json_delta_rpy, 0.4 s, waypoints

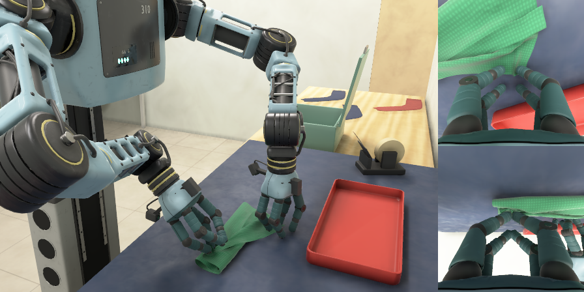R 349 -107 48, 71 1 -71, -1 100 0, 0, tips 19 -5 130, 19 9 130, -19 5 131, -19 -4 132. L 436 54 16, 5 0 -100, 43 90 2, 17, tips 18 16 131, 19 -17 130, -19 -17 132, -19 17 131. Base. Camera 623 -688 485, -39 85 -35, 91 42 1

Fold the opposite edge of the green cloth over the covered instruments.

{"right": {"position": {"x": 0.5, "y": 0.1, "z": -0.1}, "rotation": {"roll": 0.0, "pitch": 0.1, "yaw": 0.0}, "thumb": {"thumb_x": 0.0, "thumb_y": 29.4, "thumb_z": -21.6}, "index": {"index_x": 0.0, "index_y": -41.3, "index_z": -35.6}, "middle": {"middle_x": 0.0, "middle_y": -42.5, "middle_z": -41.3}, "ring": {"ring_x": 0.0, "ring_y": 42.8, "ring_z": -41.5}}, "left": {"position": {"x": -0.9, "y": -2.3, "z": -3.6}, "rotation": {"roll": 0.0, "pitch": -0.1, "yaw": 0.2}, "grip": 0.04, "thumb": {"thumb_x": 0.0, "thumb_y": -7.4, "thumb_z": -0.2}, "index": {"index_x": 0.0, "index_y": 5.1, "index_z": 1.0}, "middle": {"middle_x": 0.0, "middle_y": 9.0, "middle_z": 0.0}, "ring": {"ring_x": 0.0, "ring_y": -7.5, "ring_z": 0.0}}, "base": {"forward": -0.1, "left": 0.1, "turn_left": 0.0}}
